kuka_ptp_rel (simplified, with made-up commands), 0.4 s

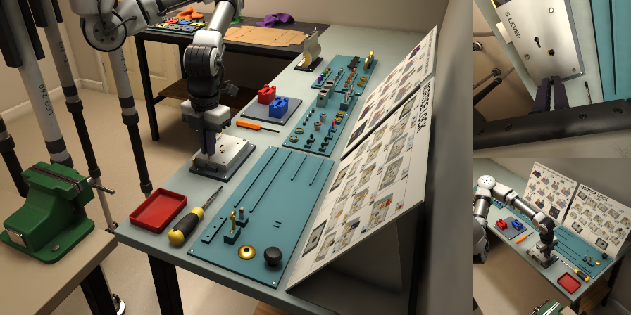R joints -49 107 101 132 84 71 -161, 586 -88 56, 0 0 -100, 99 -15 0, 8. Torso joints 625. Camera 967 -723 529, -36 75 -56, 91 42 -2

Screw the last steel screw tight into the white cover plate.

PTP_REL {A1 0.19, A2 -0.41, A3 0.96, A4 0.04, A5 0.97, A6 -0.46, A7 -0.28}
GRIP(0.0)
